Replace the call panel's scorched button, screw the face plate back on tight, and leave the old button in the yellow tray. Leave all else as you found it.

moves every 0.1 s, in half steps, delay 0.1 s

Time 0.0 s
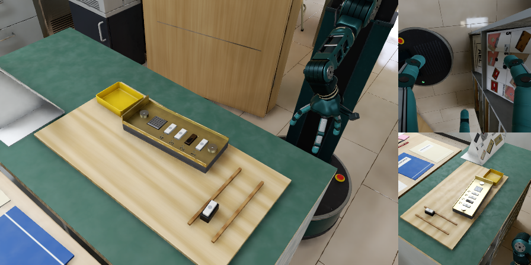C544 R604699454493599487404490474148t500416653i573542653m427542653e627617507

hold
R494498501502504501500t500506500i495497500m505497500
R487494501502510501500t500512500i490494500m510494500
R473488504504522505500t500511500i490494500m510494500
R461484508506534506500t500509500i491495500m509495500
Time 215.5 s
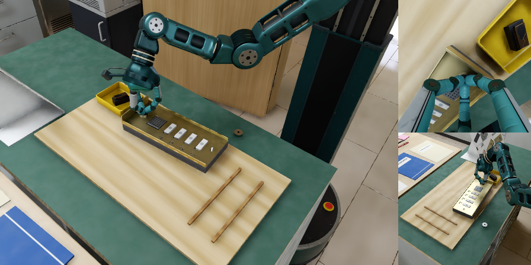C544 R466669444499600500563500577003t500491651i509505651m491505651e539632466

R503506499501540498500t500496502
R502486501501446498500
R497476501500390500500t500496502i503502502m498501502
R496476499499376502500t500499500i501500500
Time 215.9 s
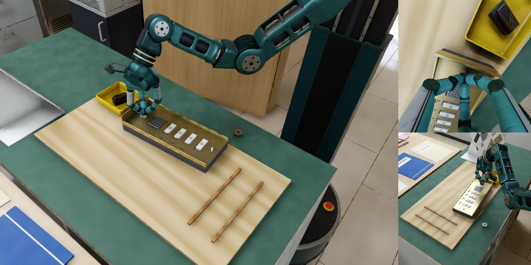C544 R466667444500600501551499586008t500487653i510506653m490506653e537631466

R500500500500374500500t500501500m500500499
R503526499498382499500t500502499i499499499
R501536498497458501500
R498530499497552501500
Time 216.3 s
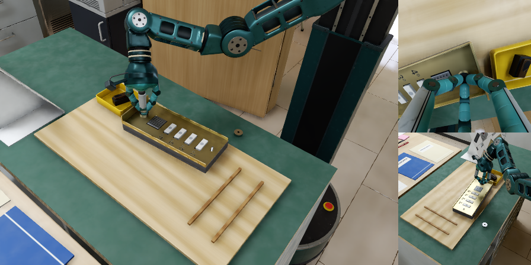C544 R466669444499600500485500599005t500490652i509505652m490506652e529620467

R502528501500612500500
R502526501501628498500m499500501
R502526501499630497500t500498502m499501502
R500524500499624497500t500497502i502501502
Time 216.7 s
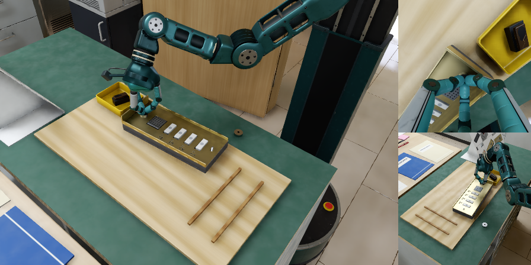C544 R466669444499600500562500579003t500491651i508505651m491505651e539632466

R501508498501550498500
R501488498501454498500t500496502i503502502m498501502
R500478500500392500500m497502502
R497474501499376502500t500499501i501501501m499501501
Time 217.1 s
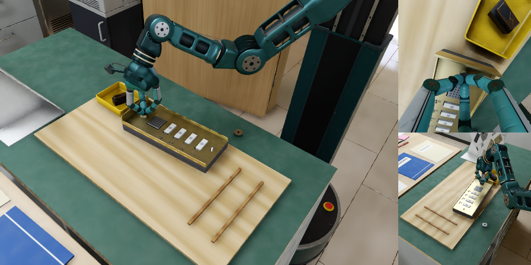C544 R466667444500600501553499585008t500487653i511506653m490506653e537631466

R499498502499376502500t500501500i499500500m500500499
R500524500498380499500i499499499
R501538498498448499500t500501499
R498530499500542500500
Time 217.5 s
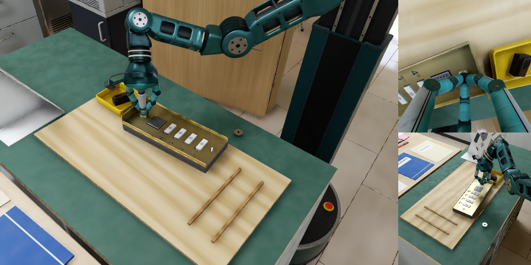C544 R466668444500600500485500599005t500490652i509505652m490506652e529620467

R502528501500608500500
R502526501500628500500
R502526501501630498500m499501502
R502526501501626498500t500497502i502501502
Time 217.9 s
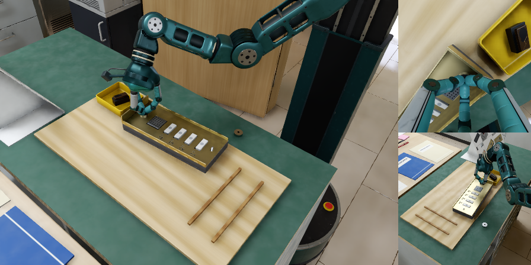C544 R466669444499600500560500580003t500490651i508505651m491505651e539632466

R502510501500558500500m498501502
R502490501501464498500i503502502
R499478502501398498500t500497502m497502502
R497474501500376500500
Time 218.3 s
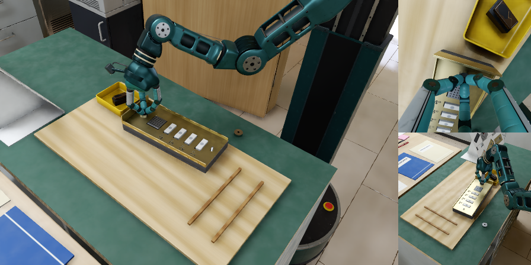C544 R466667444500600501555499584007t500488653i511506653m490506653e538631466

R500496500497374501500t500501500i499500500m500500499
R501522498497378501500
R499536497497440501500t500501499i499499499
R498532499500534500500
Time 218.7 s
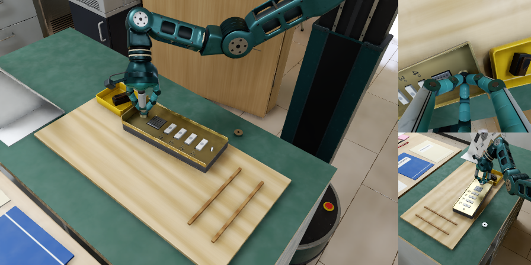C544 R466668444499600500484500599005t500490652i509505652m490506652e529620467

R501528503501604498500t500499500
R502526501501628498500t500498501
R502526501501630498500m499501502
R502526501501630498500t500497502i502501502
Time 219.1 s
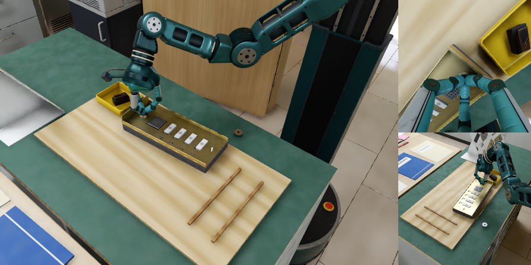C544 R466669444499600500558500582003t500490651i508505651m491505651e538632466

R502512501500568500500
R502492501500472500500i503502502
R500480500501402498500t500497502i503502502m497502502
R497474501500378500500m498501501
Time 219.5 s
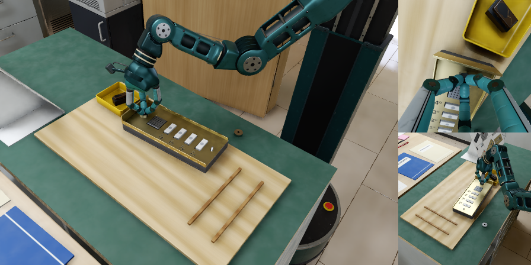C544 R466667444500600501557499582007t500488653i511506653m490506653e538632466

R499492502499374502500t500501500i499500500m499500500
R500520500499376502500m501500499
R499536497497430501500t500501499
R498532499498524499500
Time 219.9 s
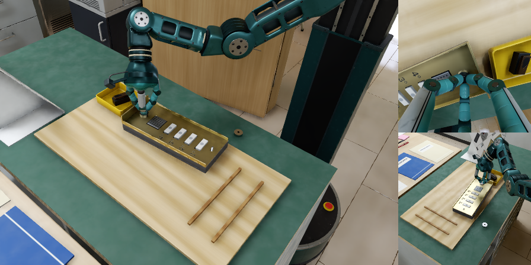C544 R466668444499600500484500599005t500490652i509505652m490506652e529620467

R502528501501598498500
R502528501501626498500
R503528499499630497500i502501501m499501501
R503526499499630497500i503502501
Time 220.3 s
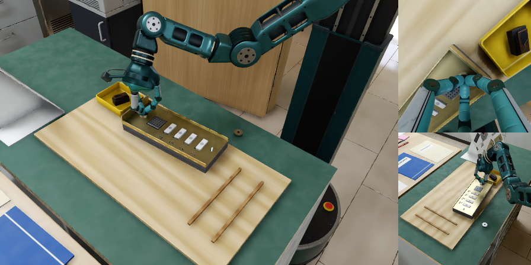C544 R466669444499600500556500583003t500490651i508505652m491505651e538632466

R501514498500576500500t500498502m498501502
R503494499500482500500t500497502i503502502
R502480501501408498500i503502502
R497470501500378500500i501500501
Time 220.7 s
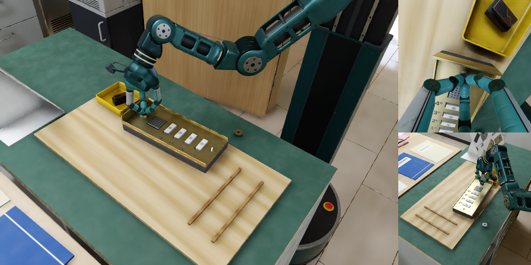C544 R467667444500600501559499581008t500488653i511506653m490506653e538632466

R497474501499400502500t500501500i499500500
R501486498497446501500m500500499
Rt500501499
hold
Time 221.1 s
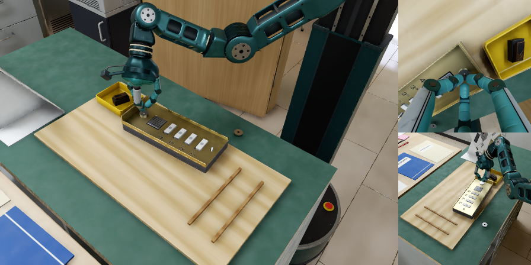C544 R466664444500600500516500599007t500489653i510506653m490506652e532625467

hold
R497520501500456500500
R497540501502418501500
R497540501500464500500
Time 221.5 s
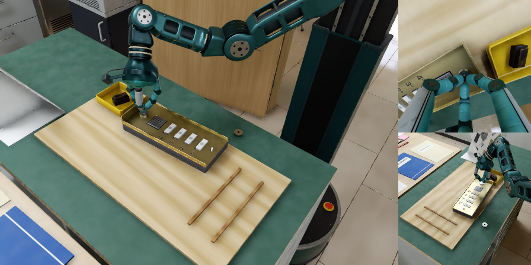C544 R466668444500600500489500599007t500489652i510506653m490506652e529621467

R498530499500552500500
R503526499500612500500t500499501m500500501
R504526501501628498500
R503526499499630497500
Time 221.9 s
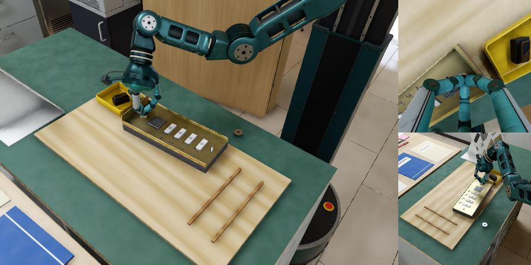C544 R466669445499600500543500590002t500490651i508505651m492505651e536630467

R501524498499624497500t500497502i503502502m498501502
R501508498500550500500
R501488498500454500500
R498478499501392498500t500496502i503502502m497502502
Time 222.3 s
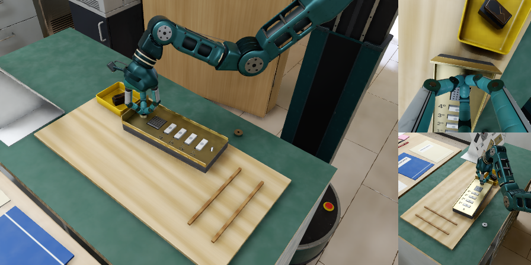C544 R466668444500600501570499571006t500489653i510506653m491505653e540633465

R498474499500376500500t500499501
R500496500497374501500t500501500i499500500m500500499
R501524498497380501500t500502499i499499499
R501536498498448499500t500501499
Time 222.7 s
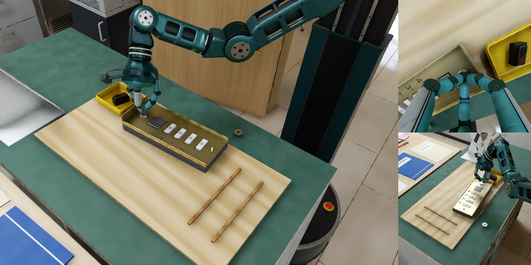C544 R466668445499600501491499600007t500488653i511506653m490506652e529621467

R498530499500542500500
R502528501500608500500
R502526501500628500500
R503526499499630497500t500497502m499501502
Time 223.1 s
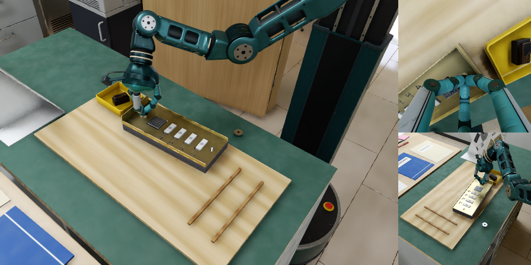C544 R466669444499600500541500591002t500491651i508505651m491505651e536630467

R503524499499626497500t500496502i502501502
R501510498499560497500m498501502
R501490498501464498500t500495502i503502502
R500478500501398498500t500495502m497502502
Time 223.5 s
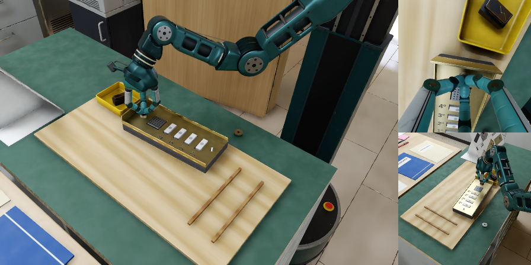C544 R466668444501600501571499570005t500488652i509505653m491505652e540633465

R497474501499376502500t500498501
R499494502499374502500t500501500i499500500m500500499
R500522500497378501500t500502499m501500499
R501534498497440501500t500502499
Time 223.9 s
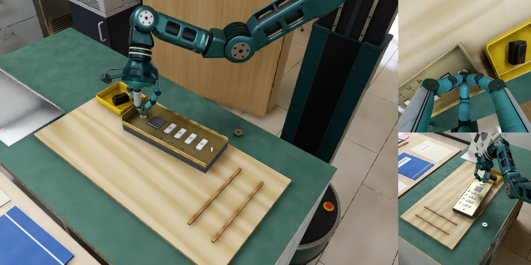C544 R466668445500600501493499600007t500487653i510506653m490506652e530621467

R498532499498534499500
R502526501501602498500
R504526501501626498500t500499501i502501501
R503526499501630498500m498501502
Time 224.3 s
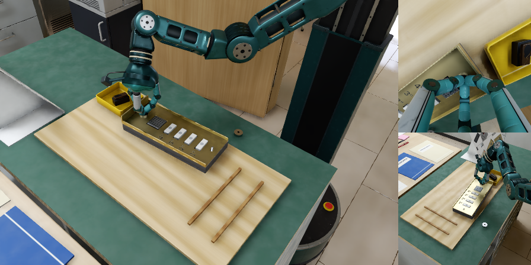C544 R466669444499600501538500592001t500491651i507504651m492505651e536629467

R501524498498630499500t500497502i504502502
R501510498500568500500
R501490498500472500500t500496503m496502503
R500478500501402498500i504502502
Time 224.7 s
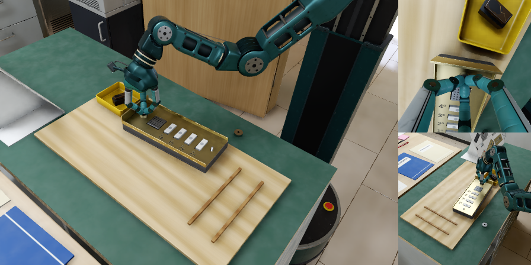C544 R466668444500600500573499569005t500489652i510506652m491505653e540634465

R497474501500378500500i502501501m498501501
R499492502499374502500t500501499i499500500m500500499
R500520500497376501500m501499499
R499534497497430501500
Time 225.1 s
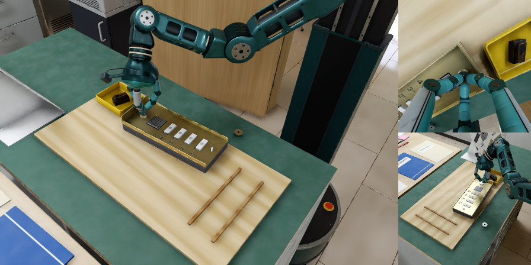C544 R466667445500600501494499600007t500488653i511506653m490506653e530622467

R499532497500524500500
R500528500501598498500
R503526499501626498500
R503526499499630497500i502501501
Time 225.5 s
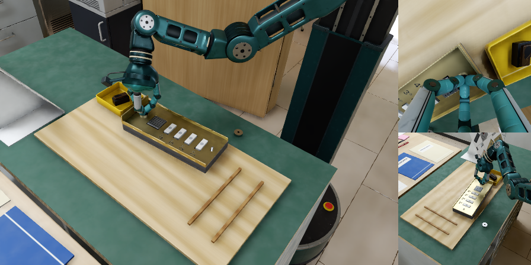C544 R466669444499600501536500593002t500491651i508505651m492505651e535628467

R501526498500630500500t500497502
R501514498500576500500t500496502i503502502m497502502
R503492499500482500500i504502502m496502502
R500478500501408498500t500495502i504502502m496502502
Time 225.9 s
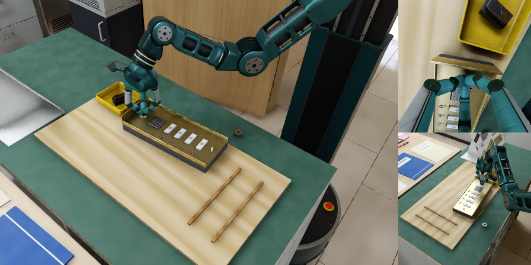C544 R467669444500600500574500568005t500489652i509505652m491505652e540634465

R496470502500378500500i502501501
R497474501499400502500t500501500i499500500m501500500
R501486498497448501500
hold
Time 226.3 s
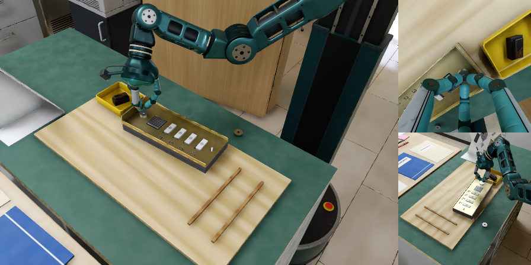C544 R466664444499600500518500598007t500488653i510506653m490506653e532625467

R500500500500498500500
hold
hold
R500498500
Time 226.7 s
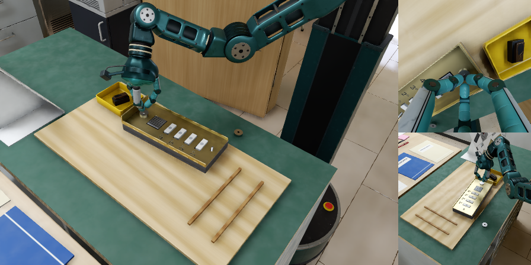C544 R466664444499600500517500599006t500489653i510506653m490506653e532625467

R501488498e500490500
R501476498e500476500
R500464500e500462500
R502454501e500456500
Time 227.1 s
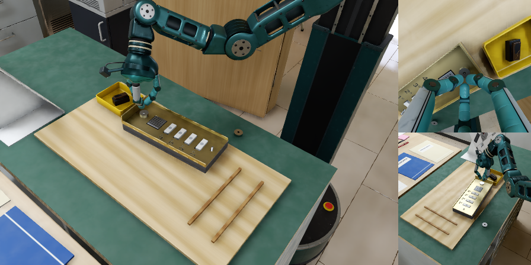C544 R466659444499600500517500599006t500489653i510506653m490506653e532621467

R502444501e497452501
R500448500e497452501
R500452500e497454501
R500458500e500456500
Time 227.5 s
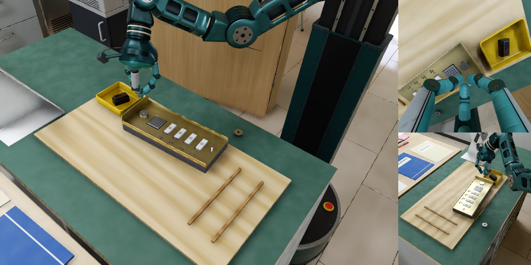C544 R466649444499600500517500599006t500489653i510506653m490506653e532611467

R500454500e500454500
R500456500e500454500
R500454500e500454500
R500456500e500456500
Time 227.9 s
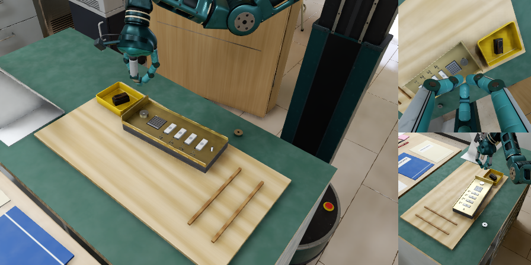C544 R466639444499600500517500599006t500489653i510506653m490506653e532602467

R500456500e500456500
R500456500e500456500
R500458500e500456500
R500458500e500456500
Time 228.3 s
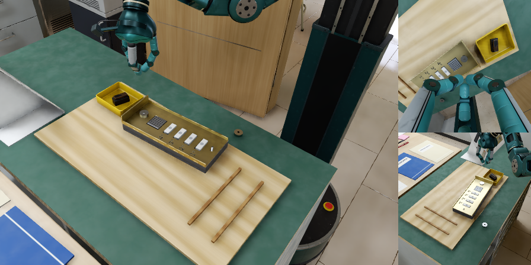C544 R466630444499600500517500599006t500489653i510506653m490506653e532593467

R501456498e500456500
R501460498e502458501
R500470500e503460499
R502484501e502476501
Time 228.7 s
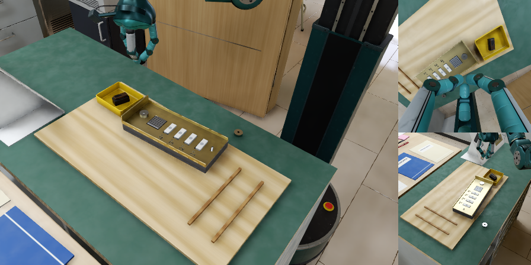C544 R466622444499600500517500599006t500489653i510506653m490506653e532584467

hold
R500500500
hold
hold
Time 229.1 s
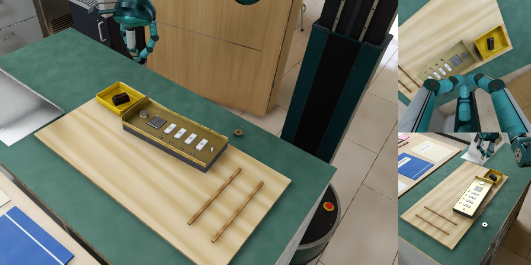C544 R466622444499600500517500599006t500489653i510506653m490506653e532583467

hold
R508498498498500503500t500495500i504502500m496503500
R520496499497500508500t500489500i509505500m491505500
R537496498494500516500t500485500i513508500m486508500
R553494497493500522500t500487500i512507500m488507500
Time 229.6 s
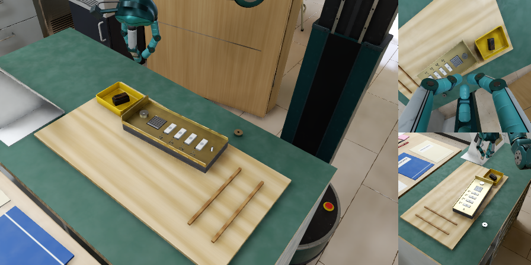C544 R468621444496600499517502599019t500481653i515509653m485509653e537589468

R569492494490500529500
R578490492489500534500
R582490492488500535500
R582492492488500535500
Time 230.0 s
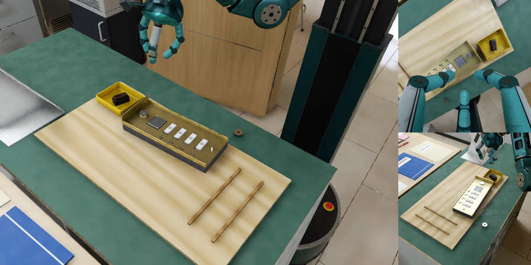C544 R482620443474596492515513598041t500471653i525514653m475514653e557605470

R581496494488500533500
R579500493490498529500
R575516492492500519500
R570536492
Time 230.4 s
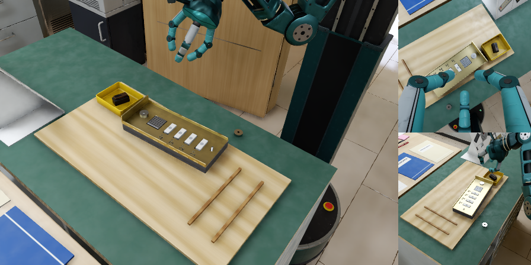C544 R497619441453587485511523597042t500471653i525515653m475515653e581615472

R568562492503500492500
R562580494508498481500
R560590492509500472500
R559594494508500470500
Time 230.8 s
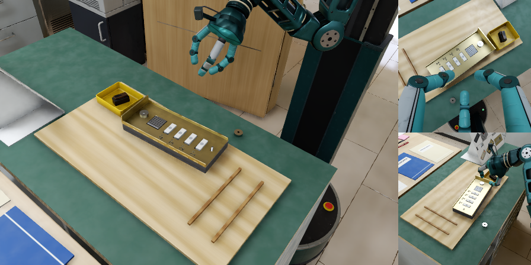C544 R511632440459590486512520597042t500471653i525515653m475515653e595617472

R560596492510500468500
R560596492510500471500
R560596492510500471500
R559594494510500471500
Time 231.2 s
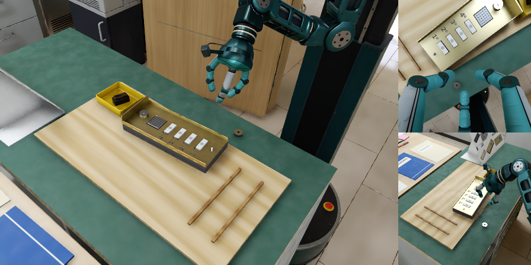C544 R524652438479598493516510598042t500471653i525515653m475515653e601617473

R552584494508500474500
R545572494507500478500
R532550495504500483500
R521532497502498489500
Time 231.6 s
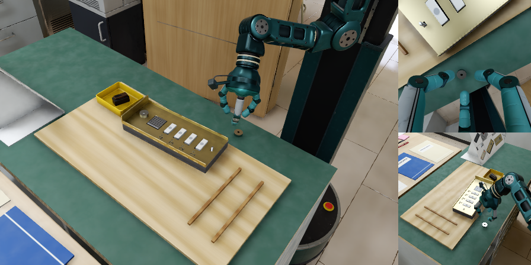C544 R535669437497600499517501599042t500471653i525515653m475515653e603617474

R508514498
R503504499501500498500
R500500500
hold
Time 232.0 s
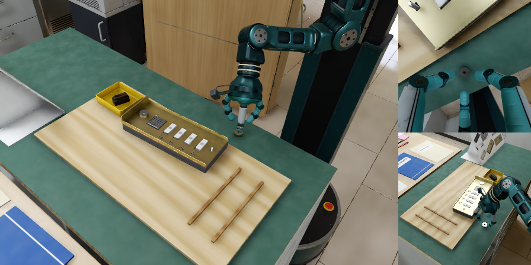C544 R537671437500600500517500599042t500471653i525515653m475515653e603617474

hold
R500508500
R498518499
R498532499
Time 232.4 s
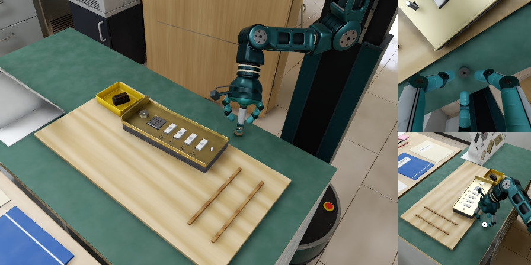C544 R537673437500600500517500599042t500471653i525515653m475515653e603617474

R498540499500498500500
R500538500
R500530500
R500520500
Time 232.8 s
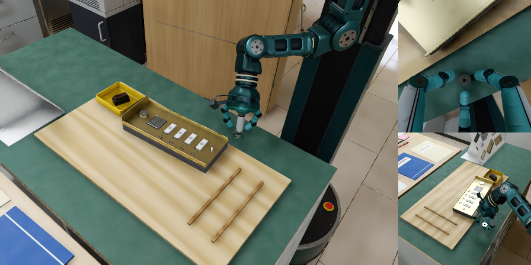C544 R537681437500600500516500599042t500471653i525515653m475515653e602617474

R500510500
R500504500
hold
hold
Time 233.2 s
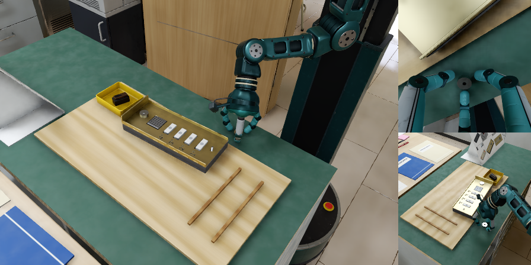C544 R537682437500600500516500599042t500471653i525514653m475515653e602617474

hold
Rt500506500i495497500m505497500
hold
Rt500506500
Rt500506500i495497500m505497500
Rt500506500i495497500m505497500
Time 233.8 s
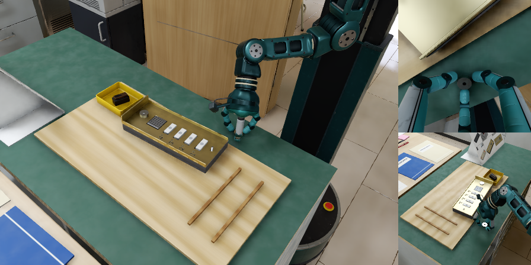C544 R537682437500600500516500599030t500477653i520512653m480512653e602617474

Rt500506500i495497500m505497500
R500498500t500501500i495497500m502499500
R500496500t500504498i495497497m506497497
R500488500t500509495i490494494m511494494
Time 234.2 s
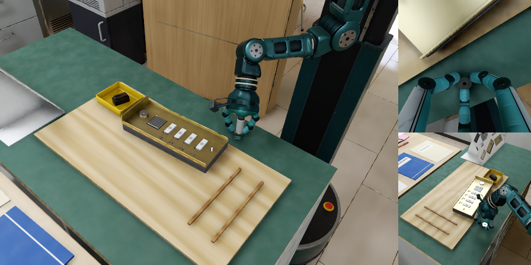C544 R537682437500600500516500599023t500481654i517510654m482510653e602617474

R500474500t500511495i488493493m513493493
R500460500t500508496i491495495m510494495
R500448500
R500442500t500508496i491495495
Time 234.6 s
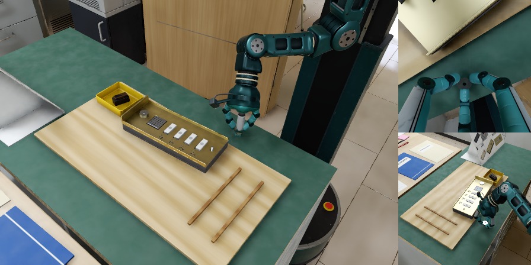C544 R537676437500600500516500599021t500482652i516509652m483510652e603617474

R500440500t500509496i490494495m510494495
R498450499
R498464499500500500500m511493494
R500480500
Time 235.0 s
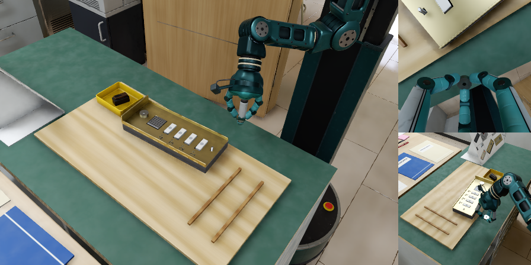C544 R537665437500600500516500599021t500482652i516509652m483510652e602617474

R500490500m511493494
Rt500510496i489494495m511493494
Rm512493494
hold
